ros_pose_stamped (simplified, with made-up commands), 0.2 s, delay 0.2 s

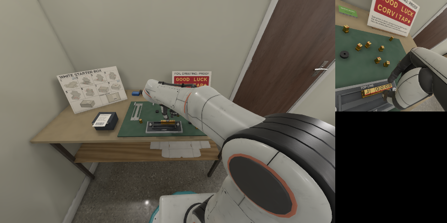R 557 113 95, 0 -1 -100, 73 -68 0, 10, tips 22 44 176, 22 89 178, 9 62 105, -14 57 94, -30 55 85. Base. Head -3 40. Camera 26 153 590, 77 -3 -64, -4 -100 0
pose: {position: {x: 0.5569, y: 0.1132, z: 0.0954}, orientation: {x: 0.917, y: 0.399, z: -0.002, w: 0.002}}
gripper: {position: 0.0102}
thumb: {thumb_x: 0.0215, thumb_y: 0.0438, thumb_z: 0.1763}
index: {index_x: 0.0221, index_y: 0.0886, index_z: 0.1776}
middle: {middle_x: 0.0089, middle_y: 0.0620, middle_z: 0.1053}
ring: {ring_x: -0.0140, ring_y: 0.0568, ring_z: 0.0938}
little: {little_x: -0.0299, little_y: 0.0553, little_z: 0.0850}
base: {forward: 0.0000, left: 0.0000, turn_left: 0.000}
head: {pan: -0.044, tilt: 0.697}

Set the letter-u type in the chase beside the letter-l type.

pose: {position: {x: 0.5504, y: 0.0665, z: 0.0947}, orientation: {x: 0.995, y: 0.102, z: -0.008, w: -0.006}}
gripper: {position: 0.0099}
thumb: {thumb_x: 0.0216, thumb_y: 0.0437, thumb_z: 0.1764}
index: {index_x: 0.0219, index_y: 0.0887, index_z: 0.1776}
middle: {middle_x: 0.0088, middle_y: 0.0620, middle_z: 0.1054}
ring: {ring_x: -0.0141, ring_y: 0.0576, ring_z: 0.0931}
little: {little_x: -0.0297, little_y: 0.0550, little_z: 0.0844}
base: {forward: 0.0002, left: 0.0000, turn_left: 0.000}
